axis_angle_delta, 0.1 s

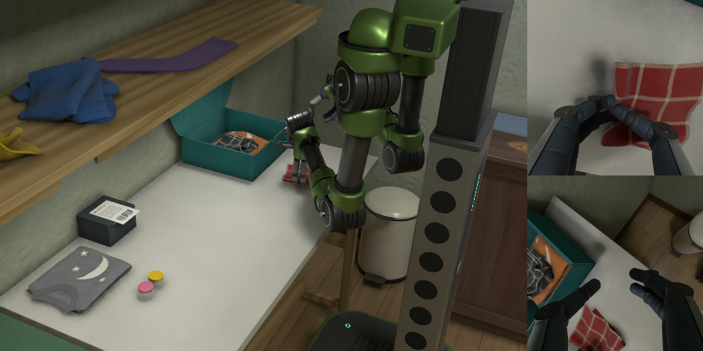R 411 -385 128, 40 -7 -91, -69 -68 -25, 40, tips 0 -29 145, 12 28 147, -12 28 147. L 362 -124 18, 0 0 -100, 20 -98 0, 0, tips 0 5 140, 12 -7 144, -12 -8 144. Base. Camera -304 1533 1040, 38 -78 -49, -89 -45 3

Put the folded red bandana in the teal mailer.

right position: 0.0 0.0 0.0; gripper: 4.0; thumb: 0.0 0.1 0.0; index: 0.0 0.0 0.0; middle: 0.0 -0.1 0.0
left position: 0.0 -0.3 0.0; rotation: -0.82 -0.41 -0.40 0.1; thumb: 0.0 -0.6 -0.2; index: 0.0 0.8 -0.3; middle: 0.0 0.8 -0.3
base: 0.0 0.0 0.0
